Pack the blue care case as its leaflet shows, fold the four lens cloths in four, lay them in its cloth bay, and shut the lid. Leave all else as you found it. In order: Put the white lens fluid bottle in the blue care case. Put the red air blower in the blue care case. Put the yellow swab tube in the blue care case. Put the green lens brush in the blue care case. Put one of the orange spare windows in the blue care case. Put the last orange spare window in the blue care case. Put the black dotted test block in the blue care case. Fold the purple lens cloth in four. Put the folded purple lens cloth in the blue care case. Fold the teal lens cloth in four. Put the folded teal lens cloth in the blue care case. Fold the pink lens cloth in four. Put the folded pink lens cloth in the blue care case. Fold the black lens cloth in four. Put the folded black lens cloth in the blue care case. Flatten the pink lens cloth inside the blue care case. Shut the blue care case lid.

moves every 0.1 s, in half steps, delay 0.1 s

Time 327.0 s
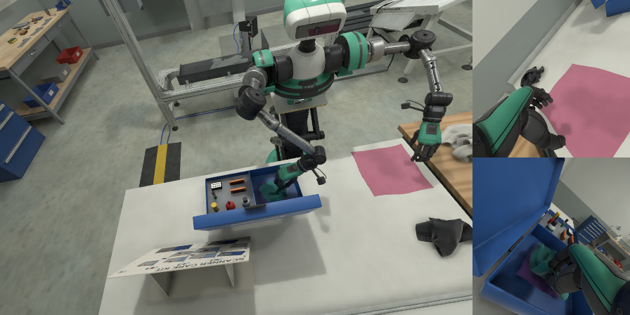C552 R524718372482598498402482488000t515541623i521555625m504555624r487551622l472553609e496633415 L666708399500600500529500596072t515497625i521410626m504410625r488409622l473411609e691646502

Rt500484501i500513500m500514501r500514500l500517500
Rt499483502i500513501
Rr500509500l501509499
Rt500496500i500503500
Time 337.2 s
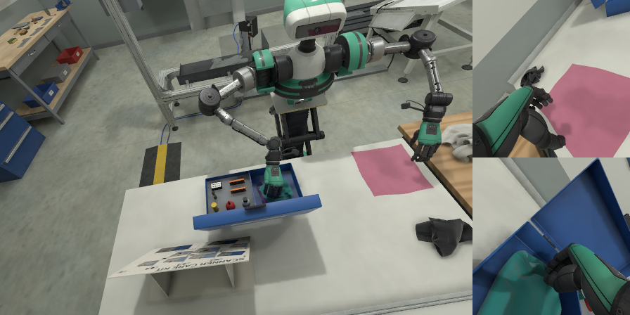C552 R513719364482594472512474404000t516539625i521554626m504549627r487547622l473550609e451644440 L666708399500600500529500596072t515497625i521410626m504410625r488409622l473411609e691646502

Rt499508499i500493498
Rt500508498i499495499m500497498
Rt500513495i499493497m501495497
Rt501518493i498489496m501494496
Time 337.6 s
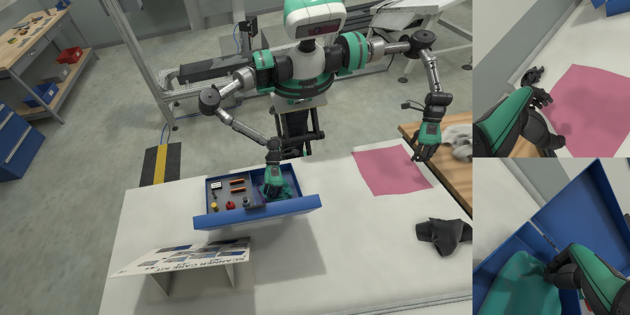C552 R513719364482594472512474404000t516540626i521553626m503549627r487547622l473549609e451644440 L666708399500600500529500596072t515497625i521410626m504410625r488409622l473411609e691646502

Rt501519493
Ri499490496
hold
hold
hold
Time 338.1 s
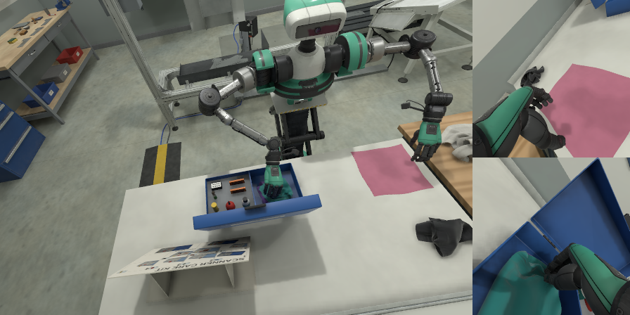C552 R513719364482594472512474404000t516540625i521553626m504549626r487547622l473549609e451644440 L666708399500600500529500596072t515497625i521410626m504410625r488409622l473411609e691646502

R496494495
R493490492
R491490489
R490492488
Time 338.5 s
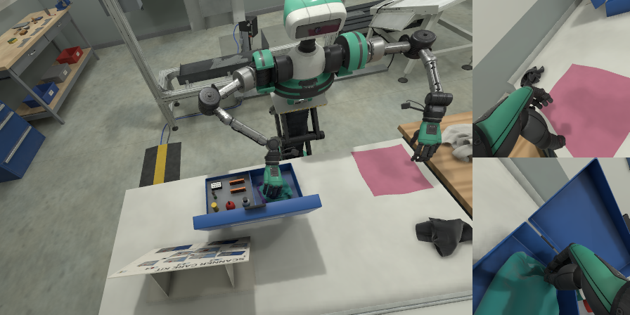C552 R512718363482594472512474404000t516540625i521553626m504549626r487547622l473549609e450643440 L666708399500600500529500596072t515497625i521410626m504410625r488409622l473411609e691646502

R488494486
R487496488
R488496489
R489496491
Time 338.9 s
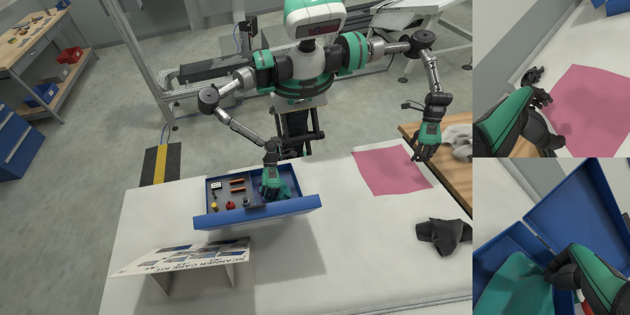C552 R510717361482594472512474404000t516540625i521553626m504549626r487547622l473549609e450643441 L666708399500600500529500596072t515497625i521410626m504410625r488409622l473411609e691646502

R495498494
R497500497
hold
hold
R500500500t501518493
